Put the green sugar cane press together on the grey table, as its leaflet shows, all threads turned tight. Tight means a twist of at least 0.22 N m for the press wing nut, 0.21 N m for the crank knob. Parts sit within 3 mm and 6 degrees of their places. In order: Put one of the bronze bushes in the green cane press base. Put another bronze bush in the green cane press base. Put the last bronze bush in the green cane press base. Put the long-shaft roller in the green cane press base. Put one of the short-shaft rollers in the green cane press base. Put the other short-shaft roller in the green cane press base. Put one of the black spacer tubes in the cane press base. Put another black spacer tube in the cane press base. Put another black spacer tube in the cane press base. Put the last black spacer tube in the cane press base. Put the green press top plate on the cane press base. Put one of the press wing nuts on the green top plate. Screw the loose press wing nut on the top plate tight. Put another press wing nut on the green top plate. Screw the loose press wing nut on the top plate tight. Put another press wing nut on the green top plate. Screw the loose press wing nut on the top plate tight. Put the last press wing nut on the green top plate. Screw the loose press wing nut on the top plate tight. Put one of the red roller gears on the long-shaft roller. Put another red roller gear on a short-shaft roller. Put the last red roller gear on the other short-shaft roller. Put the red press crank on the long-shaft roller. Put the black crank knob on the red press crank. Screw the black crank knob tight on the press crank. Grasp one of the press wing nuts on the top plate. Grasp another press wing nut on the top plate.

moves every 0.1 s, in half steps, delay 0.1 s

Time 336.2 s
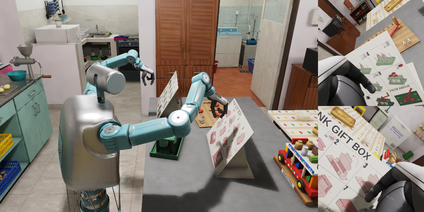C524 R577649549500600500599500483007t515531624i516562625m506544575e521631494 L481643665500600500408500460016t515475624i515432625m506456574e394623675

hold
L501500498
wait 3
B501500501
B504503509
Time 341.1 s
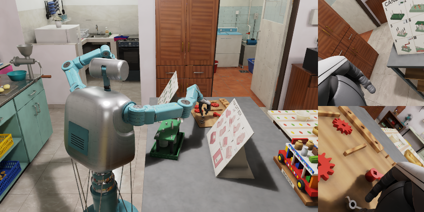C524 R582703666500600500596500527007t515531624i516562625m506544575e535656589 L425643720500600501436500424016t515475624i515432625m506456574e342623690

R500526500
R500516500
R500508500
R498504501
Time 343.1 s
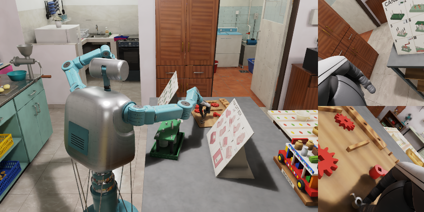C524 R582706666500600500596500527000t515538624i517552625m506544570e535658589 L425643720500600501436500423016t515475624i515432625m506456574e342623690

R500466500
R500470500m500500497e502478499
R502478499
R502484499m500500497
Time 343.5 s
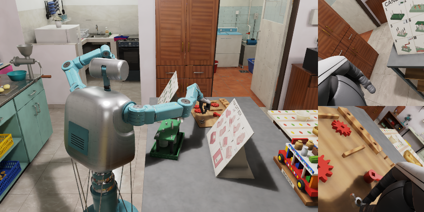C524 R582699666500600500596500527000t515538624i517552625m506544567e536655589 L425643720500600501436500424016t515475624i515432625m506456574e342623690

hold
Rt502510497m500501498
hold
hold
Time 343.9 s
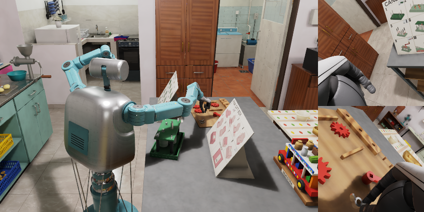C524 R582698666500600500596500527000t515538624i517552625m506544564e536654589 L425644720500600501436500423016t515475624i515432625m506456574e342623690

R492484494500494500500
R484464488500488500500
R476442480500480500500
R468428474500472500500
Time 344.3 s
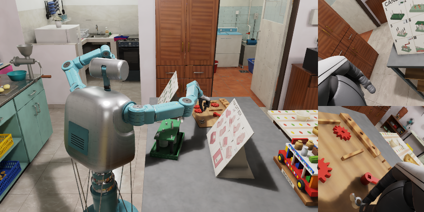C524 R580693664500600500594500533000t515538624i517552625m506545564e537653586 L425643720500600501436500424016t515475624i515432625m506456574e342623690

R453422463500460500500
R439428452500448500500
R433450444500442500500e524488406
R430474442500440500500e518496408
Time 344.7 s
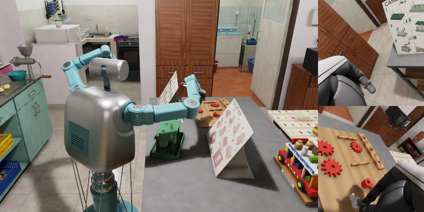C524 R569677656501600501579499562000t515538624i517552625m506545564e543648572 L425643720500600500436500424016t515475624i515432625m506456574e342623690

R428484443501438502500e511502412
R428484443501438502500
R428484441501438502500
R426488444501438502500
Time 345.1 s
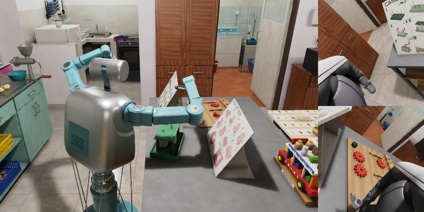C524 R554673643501600502544498590000t515538624i517552625m506545564e546648553 L425643720500600501436500424016t515475624i515432625m506456574e342623690

R429486445501438502500
R428486443501436502500
R428486443501436502500
R428486443501438504500
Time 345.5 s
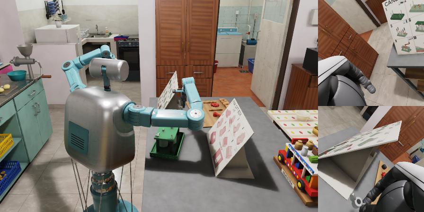C524 R538670631500600503499497600000t515538624i517552625m506545564e545649540 L425643720500600500436500424016t515475624i515432625m506456574e342623690

R428486443499438504500
R428484443501438502500
R429484445501440502500e495494481
R434488448499442502500e497492488
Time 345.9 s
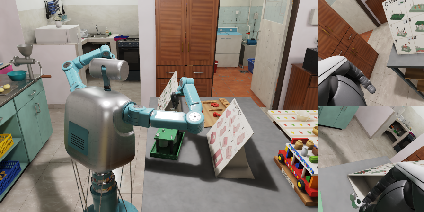C524 R522667618499600503455496589000t515538624i517552625m506545564e543649532 L425643720500600500436500423016t515475624i515432625m506456574e342623690

R447504457499452502500
R460520469499464504500
R479528483499480504500
R492528494
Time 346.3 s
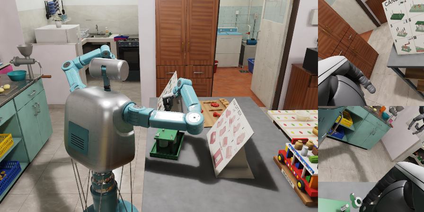C524 R512669610496600502429496570000t515538624i517552625m506545564e542649529 L425643720500600500436500424016t515475624i515432625m506456574e342623690

R498516501
R501504502500500500500
R500500500
hold
R500500500
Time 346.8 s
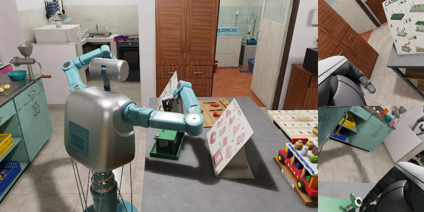C524 R512672609496600502428496570000t515538624i517552625m506545564e542650528 L425643720500600501436500423016t515475624i515432625m506456574e342623690

R499504502
R499510502501500502500
R499512502
R501508502
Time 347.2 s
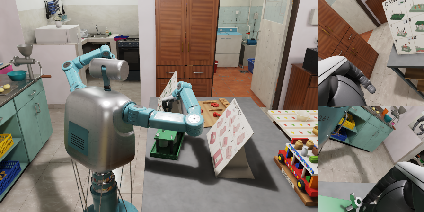C524 R511673610495600502428495570000t515538624i517552625m506545564e542650528 L425643720500600501436500423016t515475624i515432625m506456574e342623690

R501506502t503510497i501491497m500500499
R500506500
R500504500
R500504500
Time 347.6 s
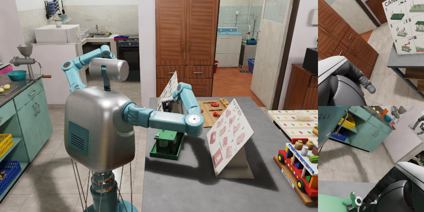C524 R511674610495600503428495570000t516539624i517553626m506545563e542651528 L425643720500600501436500423016t515475624i515432625m506456574e342623690

R500506500
R500508500
R500510500
R500512500
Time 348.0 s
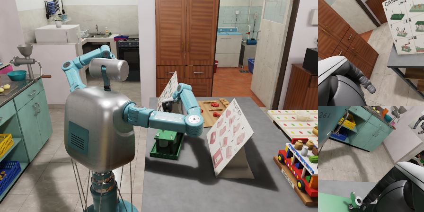C524 R511676610495600503428495570000t516539624i517553626m506545563e542651527 L425643720500600501436500423016t515475624i515432625m506456574e342623690

R500510500
R500506500
R500504500
R500506500
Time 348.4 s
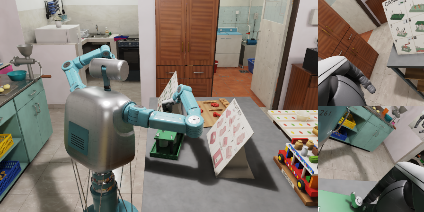C524 R511677610495600503428495570000t516539624i517553626m506545563e542651527 L425643720500600501436500423016t515475624i515432625m506456574e342623690

R500506500
R500504500
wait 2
Rt501507498i501494498
Rt500502500i500499500
Rt500499500i500501500
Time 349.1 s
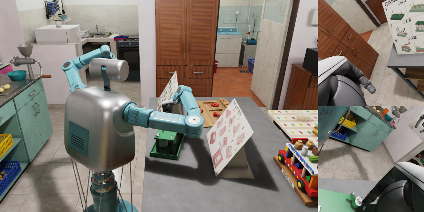C524 R511678610495600503428495570000t516538624i517552626m506545563e542652527 L425643720500600501436500423016t515475624i515432625m506456574e342623690

Rt500499500i500501500
Rt501498499i500502499
Rt500498500i499504500
Rt500493500i498512500m500499503
Rt499487500i498520498m500499507
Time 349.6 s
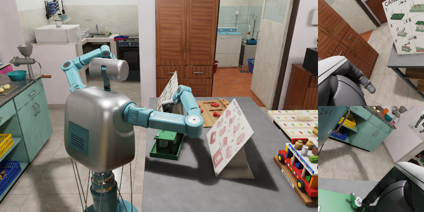C524 R511678610495600503428495570000t516535624i517552626m506545563e542652527 L425643720500600501436500423016t515475624i515432625m506456574e342623690

Rt500484500i499524498m500498507
Ri500515499m500500504
Rt500494500i500506501m500500502
Ri500499501m500500504
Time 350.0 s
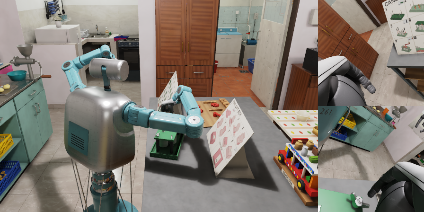C524 R511679610495600502428495570023t516521624i515575625m506543570e542652527 L425643720500600501436500423016t515475624i515432625m506456574e342623690

R495500497m500500504
R478498487498500499500
R462498482496500495500
R455500488496500493500
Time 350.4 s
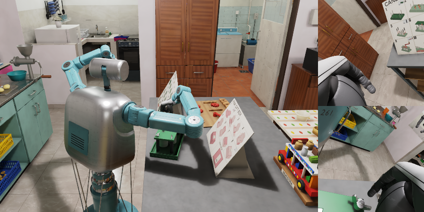C524 R509678609495600502428496570025t515519624i515575626m506543573e541651526 L425643720500600501436500423016t515475624i515432625m506456574e342623690

R456500500496500495500m500500501
R463500516
R473500530
R490500540t501504500
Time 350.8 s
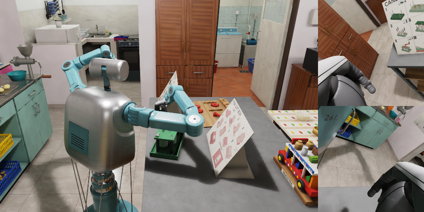C524 R501678608500600500428500570028t515516625i515574626m506543574e543651530 L425643720500600501436500423016t515475624i515432625m506456574e342623690

R509500541
R526502532t499506500
R538502518t497505499
R543502497t496503499
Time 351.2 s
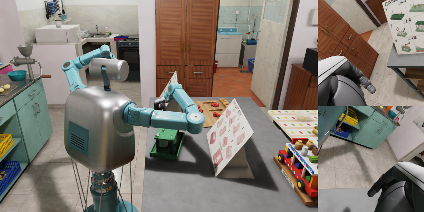C524 R502678616499600499428500570025t518519625i515574626m506543574e544653538 L425643720500600501436500423016t515475624i515432625m506456574e342623690

R538500479t495500499e493492467
R523502464e489486453
R507502459t497495501e487490454
R485502461t499493501
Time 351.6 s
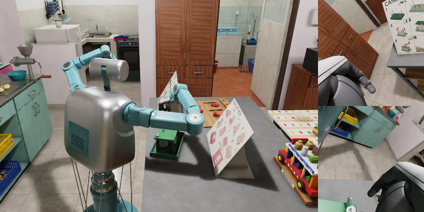C524 R509679613499600500428500570018t514525623i515574626m506543574e543652532 L425644720500600500436500423016t515475624i515432625m506456574e342623690

R469500471t501493501
R459500488t503495501
R458500507
R468500526t505501500
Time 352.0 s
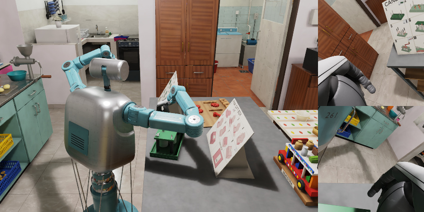C524 R504679607500600500428500570027t510516624i515574626m506543574e542651527 L425643720500600501436500423016t515475624i515432625m506456574e342623690

R482500538t505503500
R501500541t504505500
R521500538t501507500
R536500523t499507499
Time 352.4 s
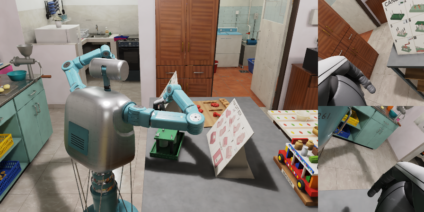C524 R500679614499600499428500570030t518514625i515574626m506543574e544652536 L425643720500600501436500423016t515475624i515432625m506456574e342623690

R543502507t496506499
R542502486t495503499
R531502471t493500500
R514502459t493497500
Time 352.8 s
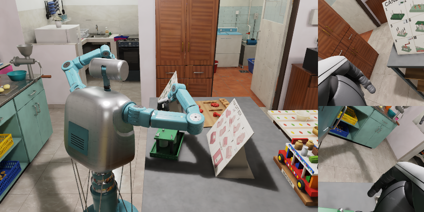C524 R507679615499600500429500570019t520524624i515574626m506543574e544653536 L425643720500600501436500423016t515475624i515432625m506456574e342623690

R497502457t495494501
R478502465t498492501
R463502479t502492501
R458502497t504495501
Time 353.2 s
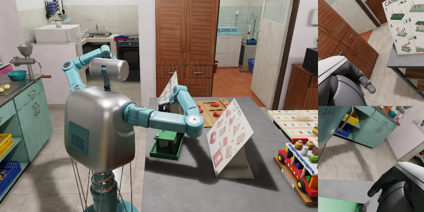C524 R507679608500600500428500570022t510522624i515574626m506543574e542652527 L425643720500600500436500423016t515475624i515432625m506456574e342623690

R461500515t506498501e509496531
R474500532t506502501
R493500541t505505500
R513502540t503508500
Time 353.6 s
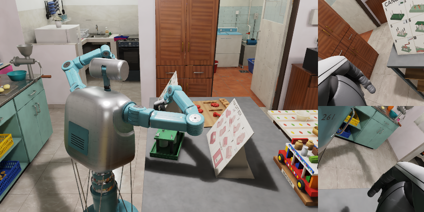C524 R500679611500600500428500570032t514512625i515574626m506543574e543651533 L425643720500600501436500424016t515475624i515432625m506456574e342623690

R529502529t500509499
R541502512t497508499
R544500494t495505499
R535500476t493501499
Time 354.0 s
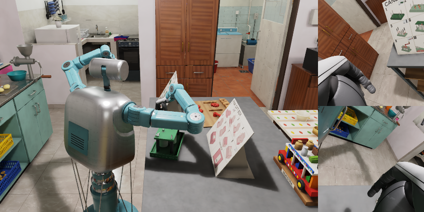C524 R504679616499600499429500570023t521521624i515574626m506543574e544653537 L425643720500600501436500423016t515475624i515432625m506456574e342623690

R521502463t493498500
R503504458t494494500
R485504461t497491501
R467502472t500490502
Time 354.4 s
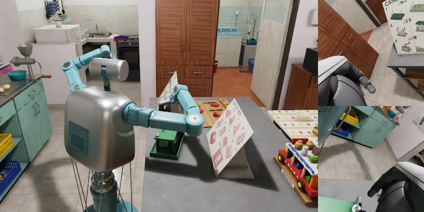C524 R508679611499600500429500570017t512527623i515574626m506543574e542652529 L425644720500600500436500423016t515475624i515432625m506456574e342623690

R458502489t504493502
R459500509t506496501
R470500527t507500500
R486500539t506504500
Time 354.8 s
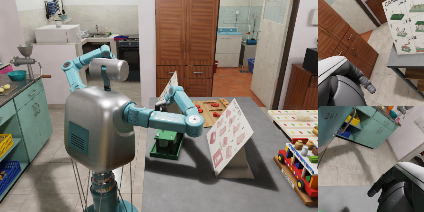C524 R501679608500600500428500570031t511513625i515574626m506543574e542652529 L425643720500600501436500423016t515475624i515432625m506456574e342623690

R505502540t504507500
R524502533t501509500
R537502521t497508499
R542500503t494507499
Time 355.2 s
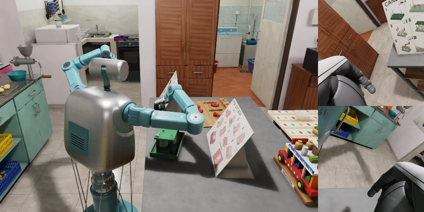C524 R501679616499600499428500570028t521516625i515574626m506543574e544653538 L425643720500600501436500423016t515475624i515432625m506456574e342623690

R541500484t493503499
R528502467t492500500
R511502458t493496500
R491502459t496494501
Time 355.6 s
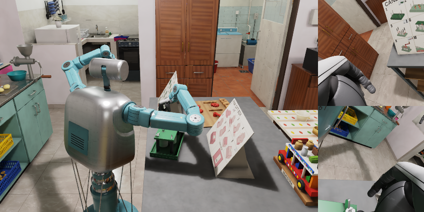C524 R508679613499600500429499570017t516526623i515574626m506543574e543653533 L425643720500600501436500423016t515475624i515432625m506456574e342623690

R474502466t499492501
R462502483t502493501
R457502502t505496501e504494515
R465500522t507499501
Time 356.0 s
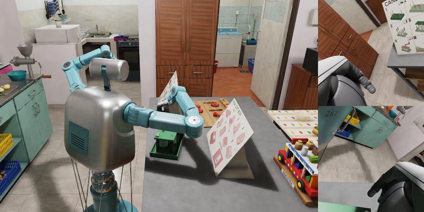C524 R504680607500600500428500570026t508518624i515574626m506543574e542652527 L425643720500600501436500423016t515475624i515432625m506456574e342623690

R477496529500492500500i500495500
R492482517500472500500t503503500i500494500
R504472505501446502500t501502500i500494500
R514472498501418502500t498500499i500494499
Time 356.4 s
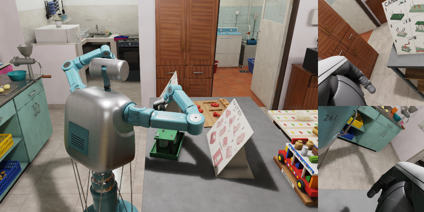C524 R499678611500600499422500563034t517508625i515571626m506543574e544652535 L425643720500600501436500424016t515475624i515432625m506456574e342623690

R521480494500396500500t498502499
R525490493502388499500t494505499i501492498m500500498e504508596
R523498492500386500500t498510499i501491498m500500497e497504596
R520502490500384500500t499502500i500502500m500500499e495480580
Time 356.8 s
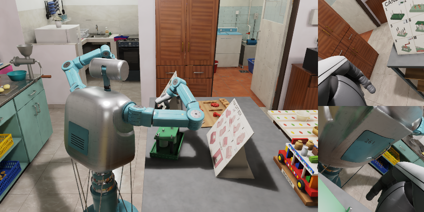C524 R503674610499600500400499499027t516512624i516565625m506543574e546654552 L425644720500600501436500423016t515475624i515432625m506456574e342623690

R520502490500386500500t499504500i499502501m500500502e494448562
R520500490500396500500t499508501e492410539
R518498491500406500500t500512500e486388525
R512498492500438500500t500502500e485416514
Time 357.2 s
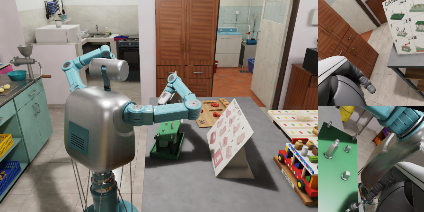C524 R507675608499600500433499426019t515519624i515564625m506543574e544644566 L425644720500600501436500423016t515475624i515432625m506456574e342623690

R505500496500476500500t501504499i501494499m500500498e493466504
Rt500503500i500500501m500501500
R502500499500500500500t500503500i500499500
R500500500t499499501i499503501m500500501
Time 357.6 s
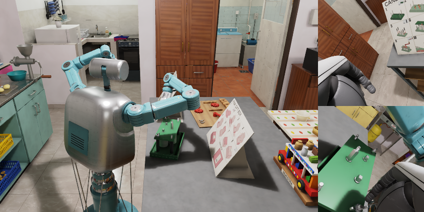C524 R509674607499600499456499410011t515526624i516561625m506543573e542633567 L425643720500600501436500424016t515475624i515432625m506456574e342623690

Rt499500500i500501500
R500504500500504500500t500504499i500497499m500500499
R499510498500506500500t500503500i500501500m499500500e500490492
R499514498500508500500e499486490
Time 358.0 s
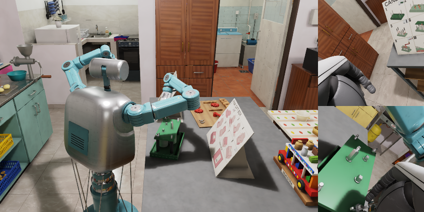C524 R509675607499600499455499411011t515527624i515563625m506543574e543633567 L425643720500600501436500423016t515475624i515432625m506456574e342623690

R500512500500508500500m500500501e501494489
R500512500500508500500e501502496
R500512500500510500500e502504493
R500508500500522500500e504504484
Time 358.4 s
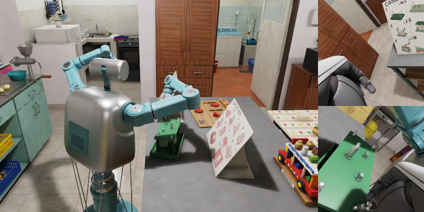C524 R509677607499600499450499413009t515529625i515564625m506544575e543632566 L425643720500600501436500424016t515475624i515432625m506456574e342623690

R500502500500540500500t500501500e505504474
R502498499500550500500
R501500498500550500500
R500500500500550500500
